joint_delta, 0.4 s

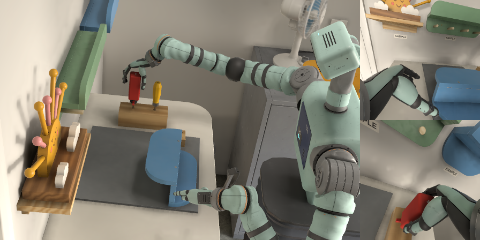R joints 59 51 -24 70 72 -89 70, 661 -362 185, 9 19 -98, 92 -40 0, 66, tips 12 0 105, 18 78 106, 3 79 106. L joints 7 35 -11 140 52 -78 101, 414 143 139, 24 -75 -62, -95 -31 0, 53, tips 13 5 105, 13 -83 106, 5 -37 63. Torso joints 283. Base. Camera 479 1256 1174, 0 -82 -57, -99 -7 11

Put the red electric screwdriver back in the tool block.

R548512508494542437515501t500500500i500500500m500500500 L500500500500500500500499t500499500i500499499m500500500 B500500500
